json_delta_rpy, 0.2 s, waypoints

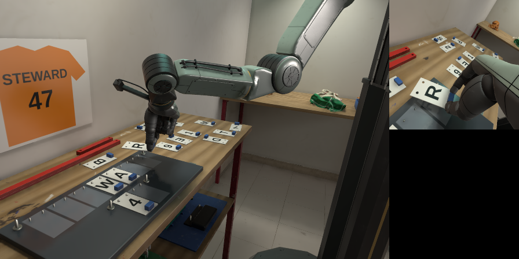R 589 203 76, 20 -2 -98, -5 -100 1, 9, tips 18 36 149, 22 74 150, 8 54 76, -14 51 67. Base. Camera 349 906 381, 15 -93 -33, -98 -18 6

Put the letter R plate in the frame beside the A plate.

{"arm": {"position": {"x": -2.8, "y": 41.6, "z": -0.5}, "rotation": {"roll": 0.7, "pitch": 0.6, "yaw": -7.5}, "grip": 0.00, "thumb": {"thumb_x": 3.0, "thumb_y": 12.8, "thumb_z": -3.1}, "index": {"index_x": 0.7, "index_y": -9.5, "index_z": -2.7}, "middle": {"middle_x": 0.0, "middle_y": -0.7, "middle_z": 0.5}, "ring": {"ring_x": 0.0, "ring_y": -0.4, "ring_z": 0.2}}}
